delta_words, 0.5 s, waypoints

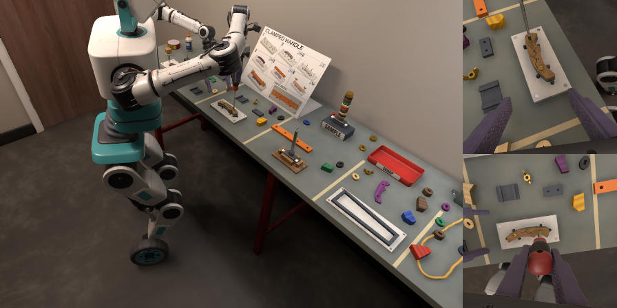R 50 682 1172, -1 100 0, 39 0 -92, 33. L -19 819 1301, 26 82 -52, -89 0 -45, 90. Base. Camera 889, 3 70 72, 100 -5 0

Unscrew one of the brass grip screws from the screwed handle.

R left 1 up 2 away 2 cw 50 close 33 L right 0 B500500500
